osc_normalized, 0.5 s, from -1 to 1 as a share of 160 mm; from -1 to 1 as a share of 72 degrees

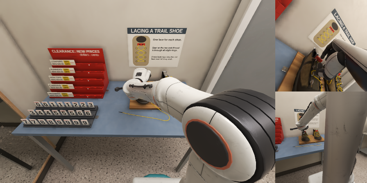R 707 140 131, 57 -22 -79, 80 -7 60, 9, tips 25 44 156, 25 87 158, 9 62 106, -14 57 93, -30 56 84. Base. Camera 27 158 587, 78 1 -63, 2 -100 0

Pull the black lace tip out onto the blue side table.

[-0.012, -0.015, 0.014, 0.000, 0.000, 0.000, 0.94, -0.003, 0.022, -0.012, 0.002, -0.007, -0.003, 0.000, 0.000, 0.000, 0.000, 0.000, 0.000, 0.000, 0.000, 0.000, 0.000, 0.000, 0.000]
